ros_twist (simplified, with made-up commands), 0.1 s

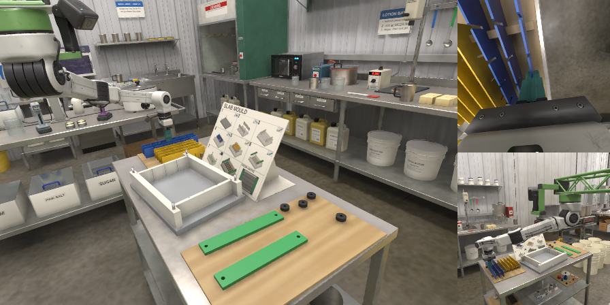R 785 429 51, -1 0 -100, 1 100 0, 2. Base. Camera 385 -888 526, 46 79 -39, 85 -53 -7

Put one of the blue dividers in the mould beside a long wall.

twist: {linear: {x: -0.003, y: -0.004, z: 0.166}, angular: {x: -0.02, y: -0.03, z: -0.05}}
gripper: {position: 0.000}
cmd_vel: {linear: {x: 0.000, y: 0.000}, angular: {z: 0.00}}
